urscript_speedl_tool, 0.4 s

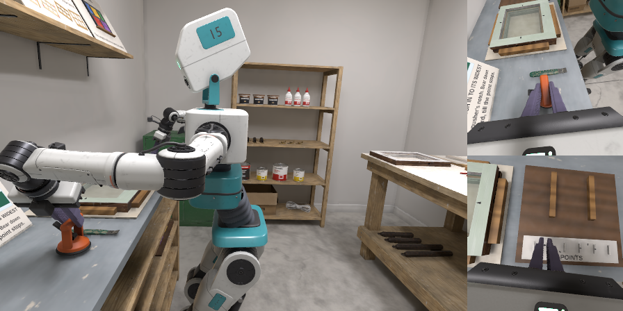R -411 340 1389, -41 91 1, 3 0 100, 9. L -399 332 662, -4 77 64, 100 0 7, 21. Base. Camera 412, 1 21 98, 100 -4 0

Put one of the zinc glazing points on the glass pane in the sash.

speedl(in_tool([0.041, -0.210, 0.004, 0.01, 0.00, -0.03]), a=5) # right
rq_move(243) # right
speedl(in_tool([-0.013, 0.000, 0.016, 0.01, 0.00, 0.01]), a=5) # left
rq_move(182) # left
set_base([0.000, 0.000, 0.000])
